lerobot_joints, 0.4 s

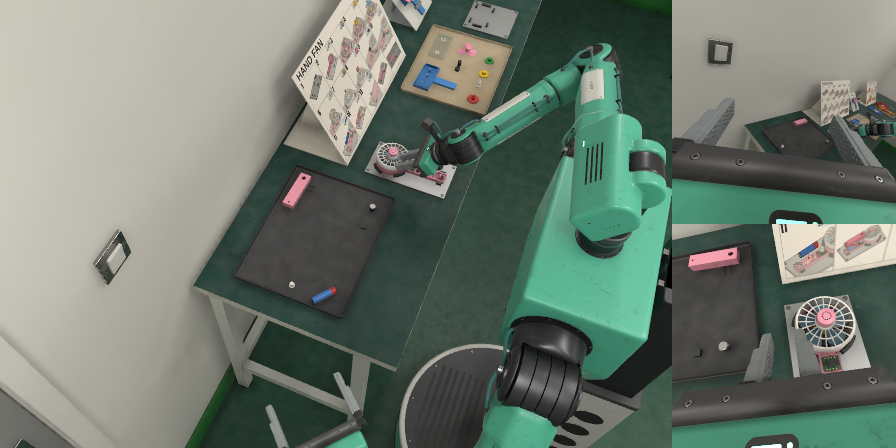R joints 12 78 -48 127 8 -48 -103, 497 -389 107, 74 -1 -68, -1 -100 1, 25. L joints 3 37 52 129 -74 80 -15, 417 417 475, 73 -68 -7, -67 -73 13, 110. Torso joints 715. Base. Camera 252 718 1526, 20 -50 -84, -92 -38 1
{"right_j1.pos": 12.1, "right_j2.pos": 77.7, "right_j3.pos": -48.0, "right_j4.pos": 127.1, "right_j5.pos": 7.5, "right_j6.pos": -48.2, "right_j7.pos": -103.4, "right_grip.pos": 23, "left_j1.pos": 2.9, "left_j2.pos": 36.6, "left_j3.pos": 52.3, "left_j4.pos": 129.5, "left_j5.pos": -73.7, "left_j6.pos": 80.1, "left_j7.pos": -15.1, "left_grip.pos": 100, "t1.pos": 715.4, "forward.pos": 0.0, "left.pos": 0.0, "turn_left.pos": 0.0}

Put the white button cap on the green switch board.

{"right_j1.pos": 19.2, "right_j2.pos": 59.8, "right_j3.pos": -49.5, "right_j4.pos": 126.8, "right_j5.pos": 8.3, "right_j6.pos": -63.7, "right_j7.pos": -113.2, "right_grip.pos": 23, "left_j1.pos": 2.9, "left_j2.pos": 36.5, "left_j3.pos": 52.3, "left_j4.pos": 129.5, "left_j5.pos": -73.6, "left_j6.pos": 80.2, "left_j7.pos": -15.2, "left_grip.pos": 100, "t1.pos": 716.0, "forward.pos": 0.1, "left.pos": -0.1, "turn_left.pos": 0.0}
